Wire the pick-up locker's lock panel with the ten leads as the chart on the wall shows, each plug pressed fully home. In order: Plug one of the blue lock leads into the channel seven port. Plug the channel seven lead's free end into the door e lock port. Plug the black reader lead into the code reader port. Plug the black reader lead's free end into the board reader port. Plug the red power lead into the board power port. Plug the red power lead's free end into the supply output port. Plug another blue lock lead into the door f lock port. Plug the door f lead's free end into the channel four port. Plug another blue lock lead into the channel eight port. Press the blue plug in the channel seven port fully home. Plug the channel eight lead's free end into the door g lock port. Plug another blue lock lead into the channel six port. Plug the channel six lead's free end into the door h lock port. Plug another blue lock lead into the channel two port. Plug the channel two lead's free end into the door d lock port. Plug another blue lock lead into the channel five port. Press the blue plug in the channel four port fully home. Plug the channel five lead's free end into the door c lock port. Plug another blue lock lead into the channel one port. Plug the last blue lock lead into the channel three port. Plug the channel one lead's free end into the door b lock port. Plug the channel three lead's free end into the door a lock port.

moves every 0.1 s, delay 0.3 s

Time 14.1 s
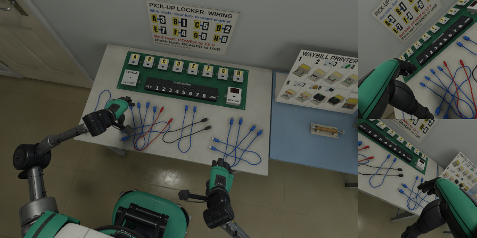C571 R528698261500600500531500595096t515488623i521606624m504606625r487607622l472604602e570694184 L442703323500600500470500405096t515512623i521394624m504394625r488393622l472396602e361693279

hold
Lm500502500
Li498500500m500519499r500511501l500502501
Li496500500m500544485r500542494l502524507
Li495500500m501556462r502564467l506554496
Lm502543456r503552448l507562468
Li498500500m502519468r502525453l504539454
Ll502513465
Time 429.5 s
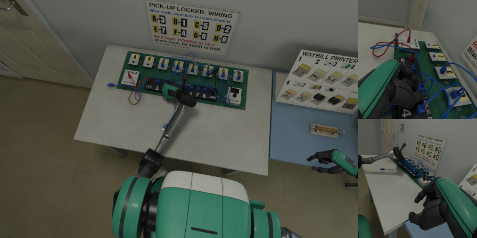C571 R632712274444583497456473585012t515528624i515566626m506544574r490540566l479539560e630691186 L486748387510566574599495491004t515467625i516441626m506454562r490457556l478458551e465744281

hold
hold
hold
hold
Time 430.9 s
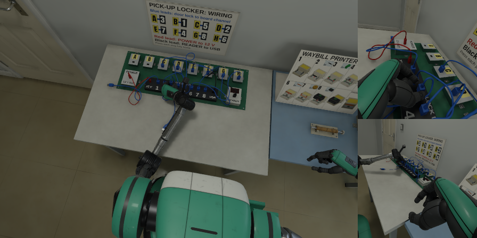C571 R632712274444583497456473585012t515528624i515566626m506544574r490540566l479539560e630691186 L487749387511566575599501485004t515467625i516441626m506454562r490457556l478458551e463745280

L498502499t501485495i503515495e495500501
L495501499
L492500499
L492500498
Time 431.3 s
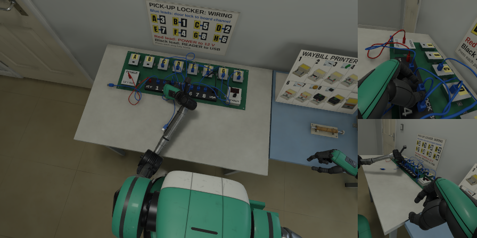C571 R632712274444583497456473585012t515528624i515566626m506544574r490540566l479539560e630691186 L488750388510566575599501485004t514467625i516441626m506454562r490457556l478458551e464745280

L493499498
L494500498
hold
L499499500
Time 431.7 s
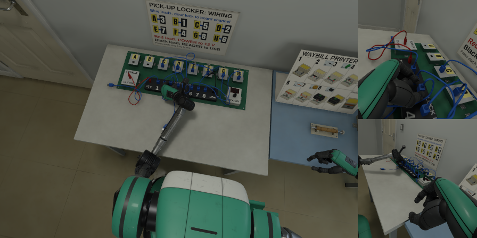C571 R632712274444583497456473585012t515528624i515566626m506544574r490540566l479539560e630691186 L485750387510566575599501485004t514466625i517441626m506454562r490457556l478458551e462745280

L502498501
L505498501
L505498501
L504498501
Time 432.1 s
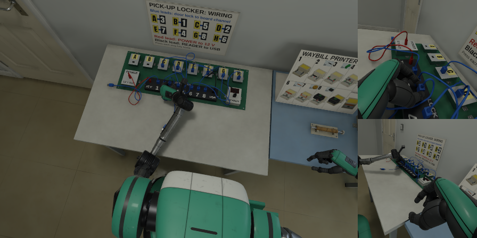C571 R632712274444583497456473585012t515528624i515566626m506544574r490540566l479539560e630691186 L484750387510566574599501485004t513466625i517441626m506454562r490457556l478458551e461746279

hold
L501500500
Lt503486496
hold
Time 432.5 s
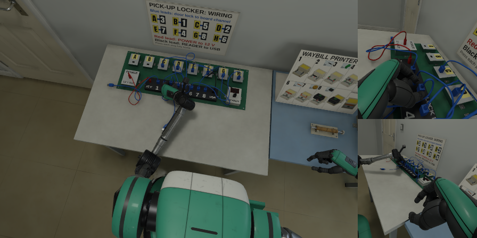C571 R632712274444583497456473585012t515528624i515566626m506544574r490540566l479539560e630691186 L486749387510566575599501485004t513466625i517441626m506454562r490457556l478458551e462745280

L500499500499499499500
L504499501499495496500
L508499501498492494500
L508500501498493496500
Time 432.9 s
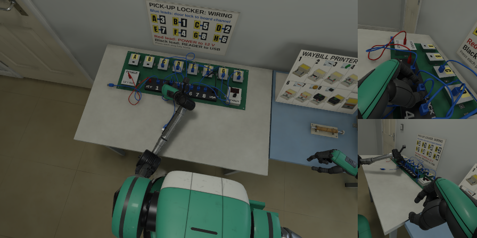C571 R632712274444583497456473585012t515528624i515566626m506544574r490540566l479539560e630691186 L486749387510566574599501486004t514467625i517441626m506454562r490457556l478458551e463745280

L503502500499497498500
L497502499
L494501498
L492500498
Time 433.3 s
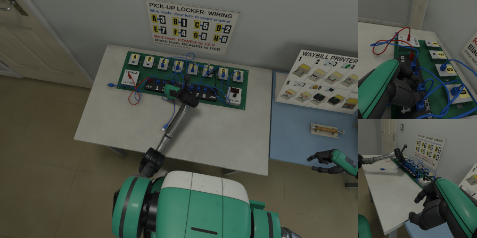C571 R632712274444583497456473585012t515528624i515566626m506544574r490540566l479539560e630691186 L489750388508567574600495494004t514467625i517441626m506454562r490457556l478458551e468743282

L492500498
L493500498
L495499499
L497499499
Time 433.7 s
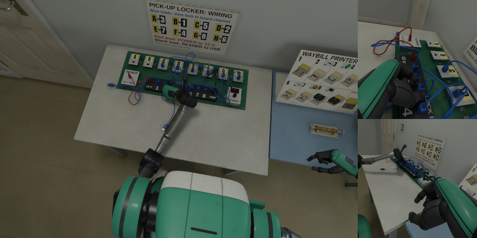C571 R632712274444583497456473585012t515528624i515566626m506544574r490540566l479539560e630691186 L486750387508567574600494494004t514467625i517441626m506454562r490457556l478458551e466744281

hold
L502499500
L504498501
L505498501
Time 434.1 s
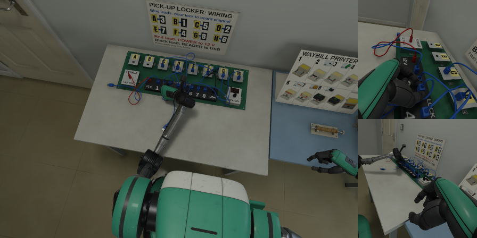C571 R632712274444583497456473585012t515528624i515566626m506544574r490540566l479539560e630691186 L484750386508567574600494494004t514467625i517441626m506454562r490457556l478458551e465744280

L504499501
L503499501
hold
hold
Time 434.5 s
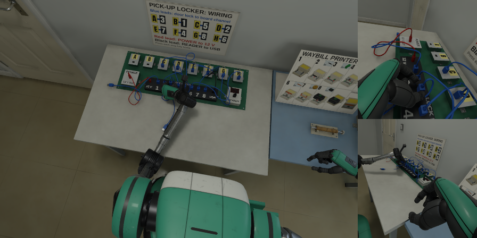C571 R632712274444583497456473585012t515528624i515566626m506544574r490540566l479539560e630691186 L486749387508567574600494494004t514467625i517441626m506454562r490457556l478458551e466744281

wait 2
L499501499500501501500
L499502499501502501500
L499504500
L500505500
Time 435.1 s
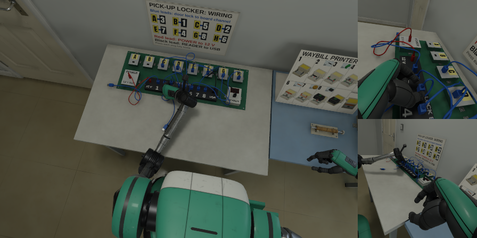C571 R632712274444583497456473585012t515528624i515566626m506544574r490540566l479539560e630691186 L486749387508567574600495494004t514467625i517441626m506454562r490457556l478458551e466744281

L500505500
L500504500
L500504500
Lt502483494i502518493m500501501
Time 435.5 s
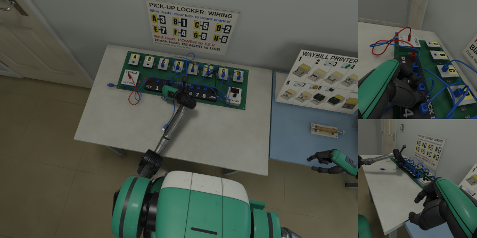C571 R632712274444583497456473585012t515528624i515566626m506544574r490540566l479539560e630691186 L486751387509566574600495492004t514467625i517441626m506454562r490457556l478458551e465744280

Lt501480493i502520492
Lt502478492i503523491
Lt503472489i505528487
L501503500499501501500t505465484i507535482
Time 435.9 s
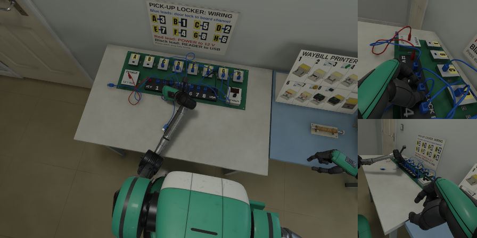C571 R632712274444583497456473585012t515528624i515566626m506544574r490540566l479539560e630691186 L486752387509566574600495492003t515466625i516441626m506455563r490457556l478458551e465745280

L501505500i507535481
L502507500499501501500
L503509500
L503509500
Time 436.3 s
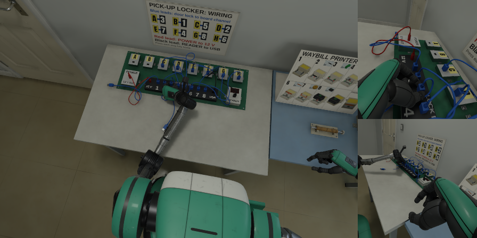C571 R632712274444583497456473585012t515528624i515566626m506544574r490540566l479539560e630691186 L486752387509566574600496491003t514466625i516442626m506455563r490457556l478458551e465745280

L504511500
L504513500
L504514500
L504515500
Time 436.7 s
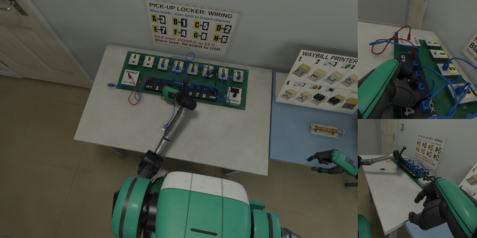C571 R632712274444583497455473585012t515528624i515566626m506544574r490540566l479539560e630691186 L487753387508566575600497491002t514466625i517442626m506455563r490457556l478458551e466745279

L504515500
L505512500
Le499500501
hold
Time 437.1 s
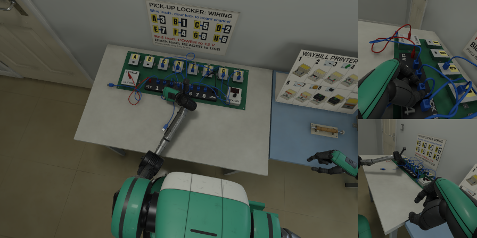C571 R632712274444583497455473585012t515528624i515566626m506544574r490540566l479539560e630691186 L487754387508566575600497491002t515465624i517441626m506455563r490457556l478458551e466745279

hold
L501506501
L499502501
L499500501
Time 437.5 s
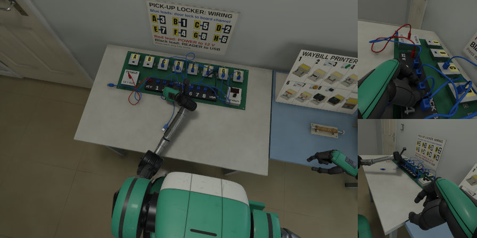C571 R632712274444583497455473585012t515528624i515566626m506544574r490540566l479539560e630691186 L487754387508566575600497491001t516464624i517440627m506455563r490457556l478458551e465745280

L500498501
hold
hold
Lt505473488i505530486m500500499
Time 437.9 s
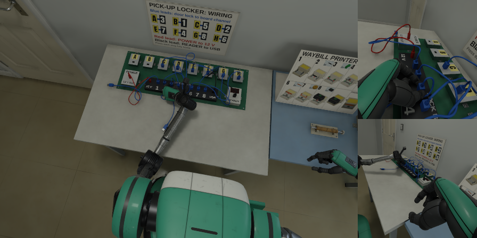C571 R632712274444583497456473585012t515528624i515566626m506544574r490540566l479539560e630691186 L487754387509567574600497491002t514464624i516440627m506455563r490457556l478458551e465745280

Lt503481493i503522491m500499499r499499499l500500499
Lt503488496i502515495r500500499
Lt501495499i501505499m500500501r500500499l501500500
L500501499t501500500i501500500r500500501l500500501
Lt501500500i500499500r500500501
L500501500t500501500i500499500
Lt500502499i500498499
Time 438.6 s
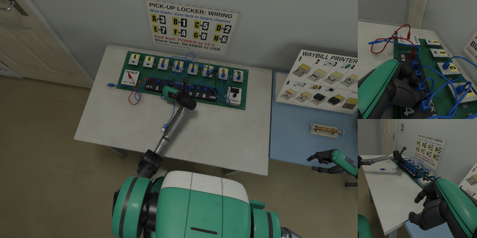C571 R632712274444583497456473585012t515528624i515566626m506544574r490540566l479539560e630691186 L487754387509567574600497491004t514466625i516439627m506455563r490457555l478458551e465745280

Lt500505499i500495499m500501501r500501501l501501501
Lt500507499i499493498m500500502r500501502l501502503
Lt501506500i499496499m500502505r500503504l501502505
Lt501505501i499500500m500501508r500502506l500501503
Lt501505501r500501504
